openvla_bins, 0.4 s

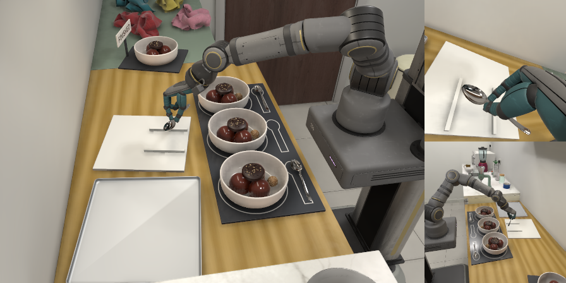R -101 -64 1020, -9 87 49, -89 -29 35, 0, tips 13 32 104, 13 48 105, 5 37 60. Base. Camera 697, 0 -77 -64

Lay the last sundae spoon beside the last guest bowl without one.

154 122 129 128 172 163 1 128 128 128 128 128 128 128 128 128 128 128 128
